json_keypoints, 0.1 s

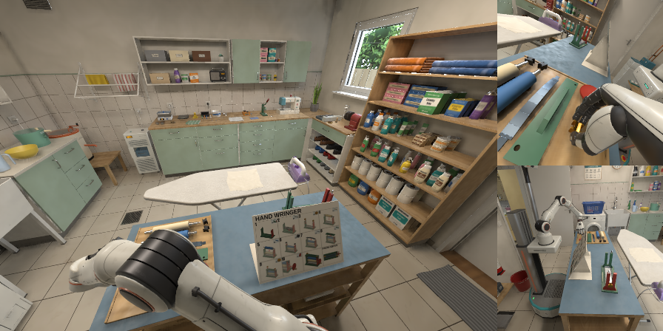R 449 416 35, 21 0 -98, -3 -100 0, 22, tips 21 45 177, 34 88 178, 9 89 178, -14 58 93, -30 56 84. Base. Camera 29 140 816, 83 -18 -53, -21 -98 0
{"arm": {"points": [424.0, 415.7, 152.3, 449.2, 436.8, 35.0, 448.1, 394.4, 34.8], "thumb": [21.3, 44.7, 176.6], "index": [34.2, 87.9, 178.1], "middle": [9.4, 88.7, 178.0], "ring": [-14.1, 57.5, 93.5], "little": [-30.4, 56.0, 84.2]}, "base": [0.0, 0.0, 0.000]}

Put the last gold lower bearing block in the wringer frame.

{"arm": {"points": [424.1, 415.8, 152.2, 449.2, 435.1, 34.9, 448.2, 396.2, 34.7], "thumb": [21.7, 48.5, 175.6], "index": [33.6, 86.6, 177.9], "middle": [8.9, 84.6, 177.5], "ring": [-14.1, 57.6, 92.6], "little": [-30.2, 56.0, 83.2]}, "base": [0.1, 0.1, 0.000]}
